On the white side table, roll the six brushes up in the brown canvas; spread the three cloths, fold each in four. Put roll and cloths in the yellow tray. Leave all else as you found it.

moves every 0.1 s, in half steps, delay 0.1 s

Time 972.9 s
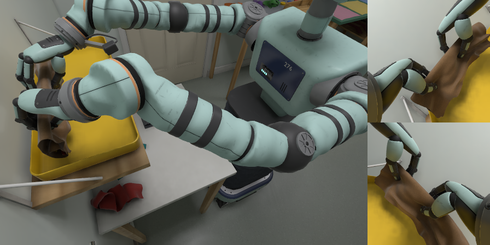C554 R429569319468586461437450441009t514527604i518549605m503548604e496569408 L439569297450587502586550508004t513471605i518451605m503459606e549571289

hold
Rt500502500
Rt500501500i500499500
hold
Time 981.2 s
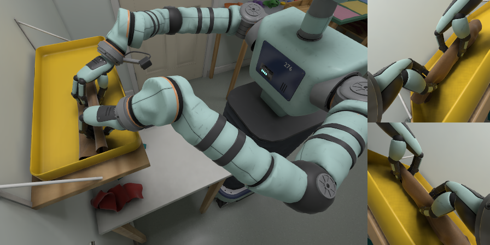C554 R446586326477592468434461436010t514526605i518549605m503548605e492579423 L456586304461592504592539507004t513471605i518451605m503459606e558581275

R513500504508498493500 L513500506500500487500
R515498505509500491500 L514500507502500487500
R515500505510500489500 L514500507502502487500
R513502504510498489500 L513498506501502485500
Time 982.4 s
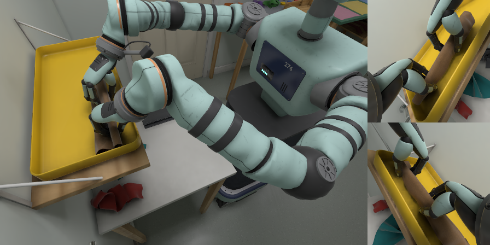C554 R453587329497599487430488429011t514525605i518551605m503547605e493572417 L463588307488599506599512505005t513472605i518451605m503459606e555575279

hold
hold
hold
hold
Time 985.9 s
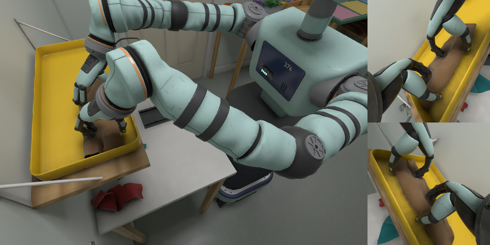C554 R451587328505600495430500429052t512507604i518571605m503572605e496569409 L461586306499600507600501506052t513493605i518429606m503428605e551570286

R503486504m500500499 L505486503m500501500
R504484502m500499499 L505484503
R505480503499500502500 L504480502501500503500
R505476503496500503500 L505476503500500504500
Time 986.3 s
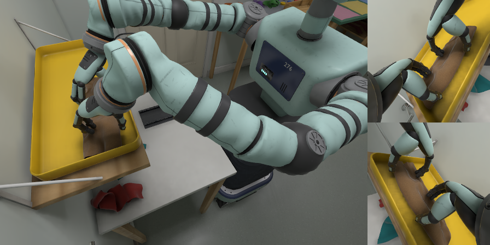C554 R451584328505600495430500429052t513507604i518571605m503572605e496567409 L461583306499600507600500506052t513493605i518429606m503428605e551568287

R505474503496500504500 L505474503499500506500
R507476504496500504500 L505476503
R506476505496500503500 L506476501500500504500
R504478504496500503500 L506478501500500504500
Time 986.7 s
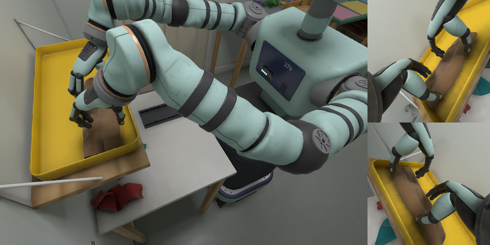C554 R452579328502600492430496429052t513507604i518571605m503572605e496566410 L461578307496600507600504505052t513493605i518429606m503429605e551566287

R504482502 L506482501500500504500
R504486502499500502500 L505486503
R504490502499500502500
R504494502
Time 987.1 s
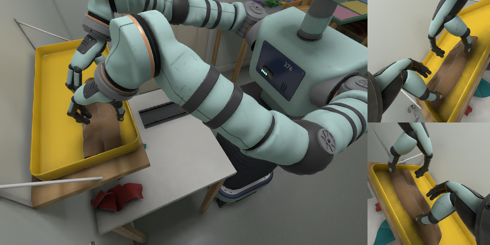C554 R452576328501600491430494429052t513507604i518571605m503572605e496564410 L462575307493600507600506505052t513493605i518429606m503429605e552565286

hold
R504498502
Rt500501500i500499500m500499500
R500496504499498502500
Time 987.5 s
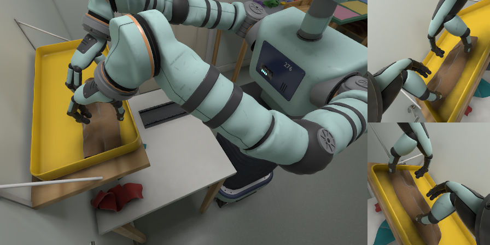C554 R452576328500600491430494429052t513507604i518571605m503572605e496564411 L462575307493600507600506505052t513493605i518429606m503429605e552565286

R497492510498494504500
R494490513497492505500
R490490515496490507500
R488490519495488506500
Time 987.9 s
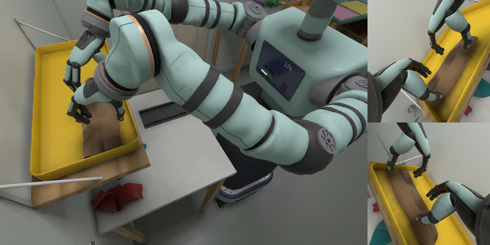C554 R450575330498599489434490426050t513508604i518571605m503571605e496564412 L462575307493600507600506505052t513493605i518429606m503429605e552565286

R488490519494486508500
R487490521494486508500
R485490521494486508500
R486490520494486508500
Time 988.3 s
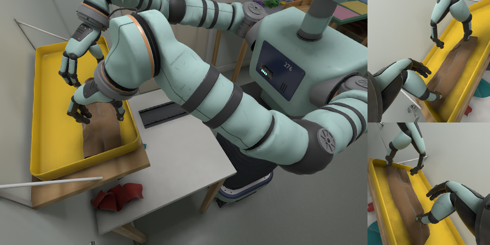C554 R447573334493599484442483420050t513508604i518571605m503571605e494567417 L462575307493600507600506505052t513493605i518429606m503429605e552565286

R485492521493486510500
R486494520493486510500
R486496520494486508500
R486498520493488505500
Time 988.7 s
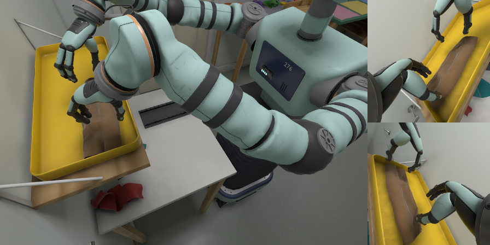C554 R443572338488597478453475415050t513508604i518571605m503571605e493570421 L462575307493600507600506505052t513493605i518429606m503429605e552565286

R487500518493488505500
R487502518490488506500
R486504520487488507500
R483506521487486507500
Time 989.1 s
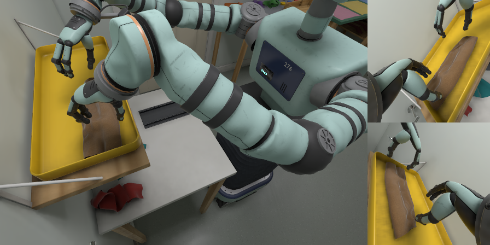C554 R439573342486595471462468413050t513508604i518571605m503571605e492573425 L462575307493600507600506505052t513493605i518429606m503429605e552565286

R482508522487486504500
R482510522485486504500
R482510522485486504500
R483510521485488504500
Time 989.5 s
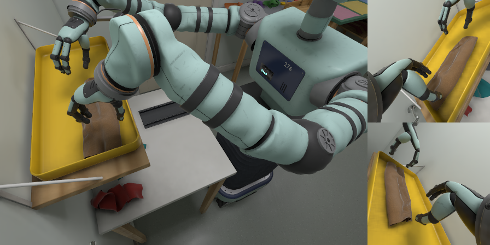C554 R434575346487590459473457414050t513508604i518571605m503571605e491579428 L462575307493600507600506505052t513493605i518429606m503429605e552565286

R484512519485488504500
R484512519485488504500
R484512519485488504500
R486510515487488503500
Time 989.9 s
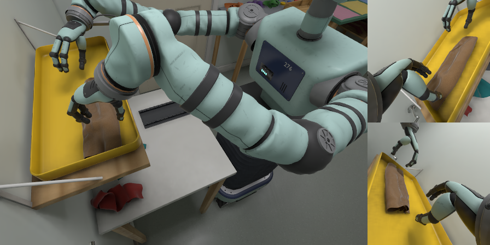C554 R430578350489584447483446417050t513508604i518571605m503571605e491584429 L462575307493600507600506505052t513493605i518429606m503429605e552565286

R488510514488490501500
R491508513488492501500
R493506510490492502500
R496504509492494503500
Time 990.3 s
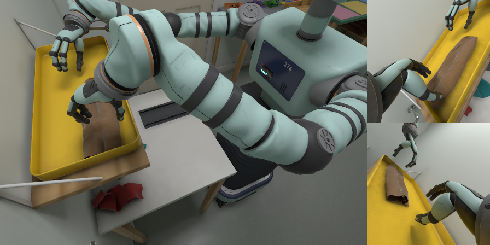C554 R426580353492579439490439422050t513508604i518571605m503571605e491586427 L462575307493600507600506505052t513493605i518429606m503429605e552565286

R499504506495496502500
R503502504
hold
hold
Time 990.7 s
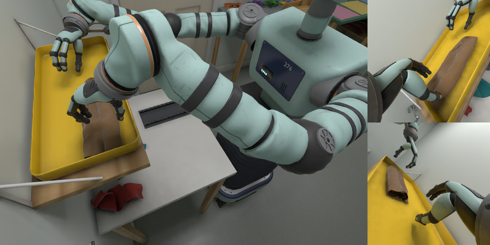C554 R425582354493577436492436424050t513508604i518571605m503571605e491586426 L462575307493600507600506505052t513493605i518429606m503429605e552565286

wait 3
R504496500
hold
hold
B501500500
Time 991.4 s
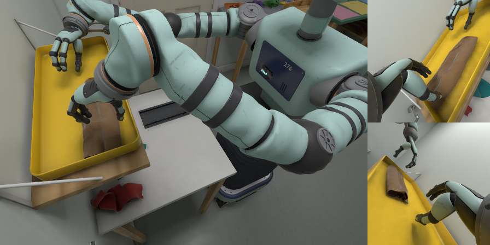C554 R425581354493577436492436423050t513508604i518571605m503571605e491585425 L462575307493600507600506505052t513493605i518429606m503429605e552565286

B507500500
B516500500
B521500500
L494504495500500500500 B516500500
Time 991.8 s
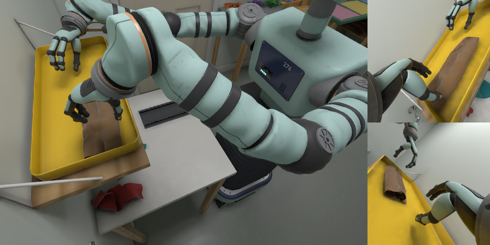C554 R423581353493577436493436424050t513508604i518571605m503571605e488585424 L460574306493600507600507505052t513493605i518429606m503429605e549565285

hold
hold
hold
hold
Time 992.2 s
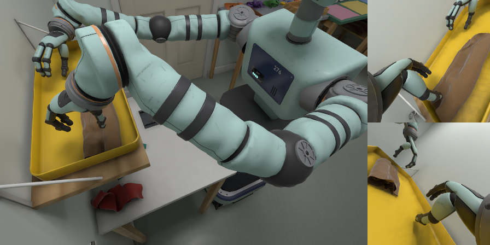C554 R417582350494577437492436423050t513508604i518571605m503571605e484586423 L454576303493600507600506505052t513493605i518429606m503429605e546565282

hold
hold
hold
hold
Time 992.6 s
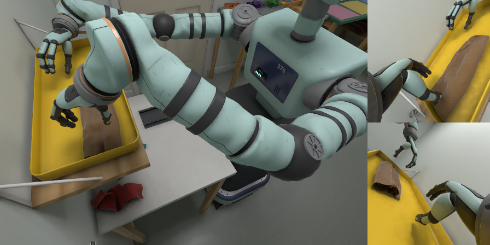C554 R418582351493577436492436423050t513508604i518571605m503571605e485585422 L455575304493600507600507505052t513493605i518429606m503429605e545565283

hold
hold
R513492497503504499500t500495500i500505500m500505500 Lt500506500i500494500m500494500
R516488490506508496500t500490500i500510500m500510500 L503500499502498501500t500509500i500491500m500491500
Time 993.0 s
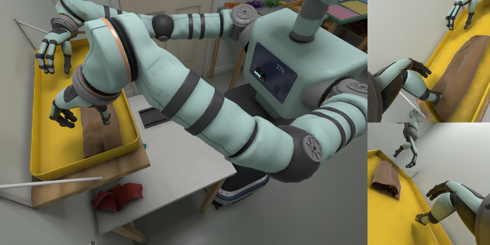C554 R418581351493577436492436424050t513508604i518571605m503571605e484585423 L455575304493600506600507505052t513493605i518429606m503429605e545565283

R521484486509512496500 L505498498i500492500
R528480485510516494500 L507496499503498504500
R533478483510518494500 L509494500503496504500
R534476481513520493500 L509494500503496504500
